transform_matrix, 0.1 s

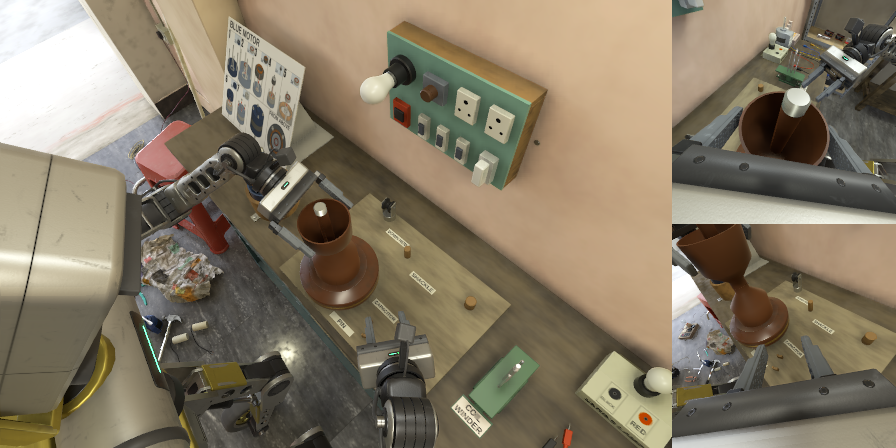R 416 -90 928, 36 76 -54, 90 -43 0, 48. L 425 96 1003, 31 -80 -51, -93 -36 -1, 110. Base. Camera 298 -295 1624, 19 52 -83, 83 -54 -14
right matrix: 0.237 0.902 0.360 0.416 0.490 -0.431 0.757 -0.090 0.839 -0.003 -0.545 0.928; gripper: 0.048
left matrix: 0.178 -0.933 0.311 0.425 -0.476 -0.359 -0.803 0.096 0.861 -0.006 -0.508 1.003; gripper: 0.110
base: 0.000 0.000 0.000

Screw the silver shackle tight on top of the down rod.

left matrix: 0.178 -0.934 0.311 0.423 -0.476 -0.358 -0.803 0.104 0.861 -0.005 -0.508 1.008
